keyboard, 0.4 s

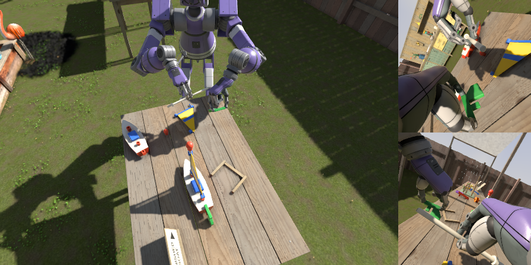R -58 622 709, 30 91 -27, 26 -35 -90, 5, tips 16 36 124, 24 55 125, 6 55 126, -10 43 56. L 84 639 647, 14 91 -39, 94 -1 33, 32, tips 16 -14 124, 15 -77 125, 6 -45 63, -10 -43 56. Base. Camera 812, -1 79 62, 100 1 0

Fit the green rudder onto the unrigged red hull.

R> x5 L> x15 B 2 -30 1.9
